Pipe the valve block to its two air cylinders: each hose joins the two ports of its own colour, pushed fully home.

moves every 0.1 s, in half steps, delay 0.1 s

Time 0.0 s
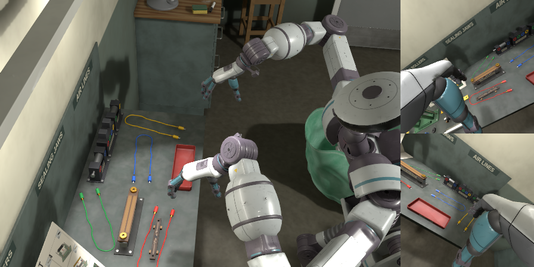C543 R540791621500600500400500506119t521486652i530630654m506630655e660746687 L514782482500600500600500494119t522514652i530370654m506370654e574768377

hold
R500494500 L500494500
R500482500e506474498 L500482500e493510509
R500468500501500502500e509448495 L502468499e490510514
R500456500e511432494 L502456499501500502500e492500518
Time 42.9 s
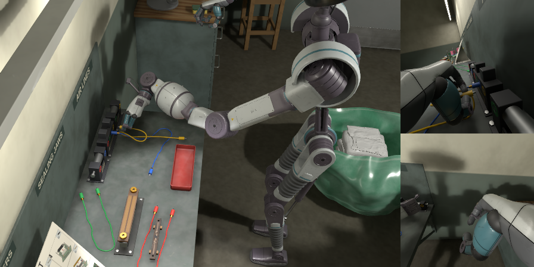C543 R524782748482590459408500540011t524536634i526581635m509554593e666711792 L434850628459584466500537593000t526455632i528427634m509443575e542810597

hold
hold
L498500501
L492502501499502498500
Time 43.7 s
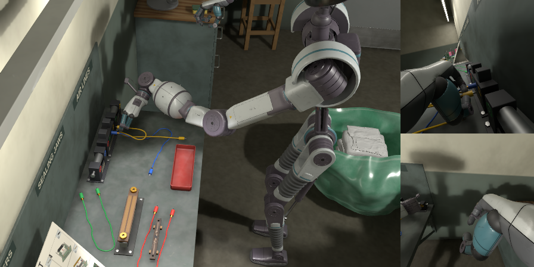C543 R524782748482590460408500540011t524536634i526581635m509554593e666711792 L430851629459585466503538592000t525455632i527428634m509443578e539808597

L487498498e486486497
L492502501i502510495e489486498
L492500501e489488498
hold
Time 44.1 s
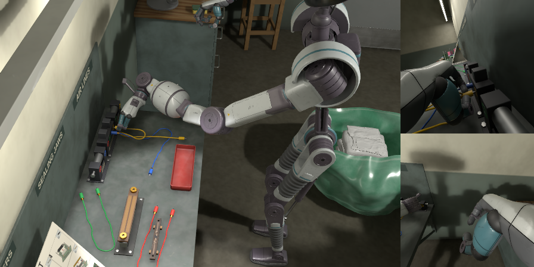C543 R524782748482590459408500540011t524536634i526581635m509554593e666711792 L428851629459585467504538593000t525455632i527427634m509444578e536804596

Lt503486493i503513493
Lt503483491i503515491
Lt503481489i503518489
Lt504478487i504520487
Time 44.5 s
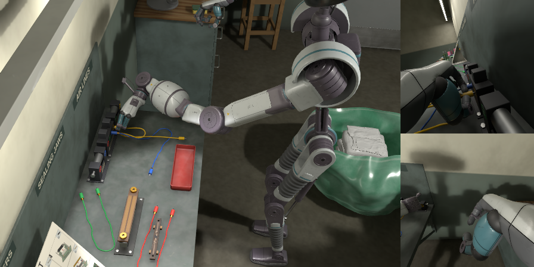C543 R524782748482590459408500540011t524536634i526581635m509554593e666711792 L428851629459585467504537593000t525455632i527427634m509444578e536804596

Lt505476485i505523485
Lt504474484i504524484
Lt505472483i506526483
hold
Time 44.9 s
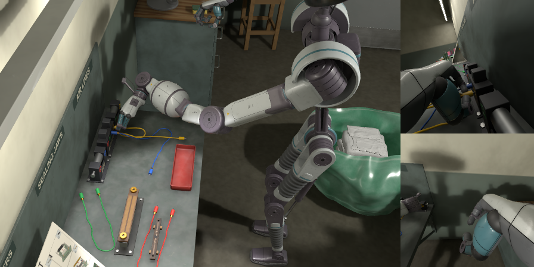C543 R524782748482590459408500540011t524536634i526581635m509554593e666711792 L428851629459585467504537593000t525454632i527427635m509444578e536804596

hold
L494502500
L490502502e489486504
L488502502e486480503
L486502503e487480505
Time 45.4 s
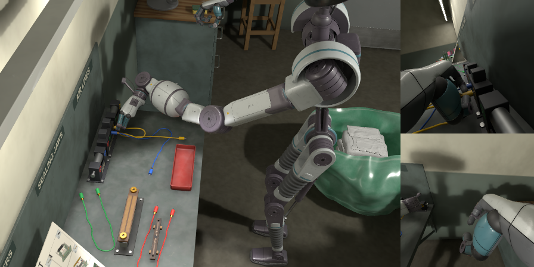C543 R524781748482590459408500540011t524536634i526581635m509554593e666711792 L427851629459585467504538593000t525454632i527427635m509444578e534802597

L482502504e486480509
L481504505e487480511
L481502505t504474483e487478511
L483502506e487480511
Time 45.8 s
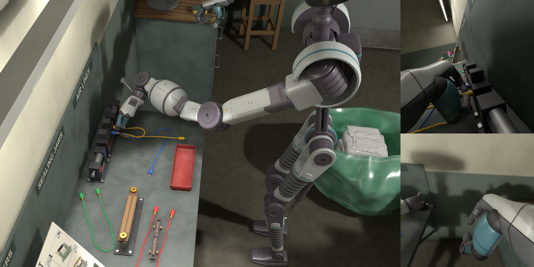C543 R524781748482590460408500540011t524536634i526581635m509554593e666711792 L426851629459585467503538593000t525454632i527427635m509444578e533800597

L481502507e490484512
L483504506
hold
hold
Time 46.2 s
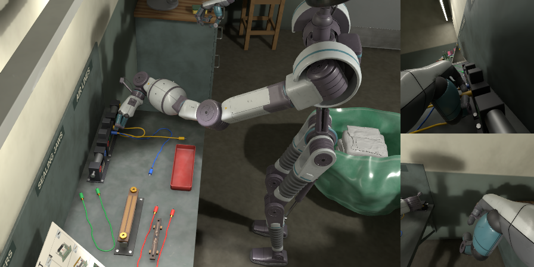C543 R525781748482590460408500540011t524536634i526581635m509554593e666711792 L425851629459585467503537593000t523453632i527426635m509444578e531798597

L489502504t503485492i503517491
L493502505t500499499i500502499e493492498
L497502503t500501500i500499500
L499502503
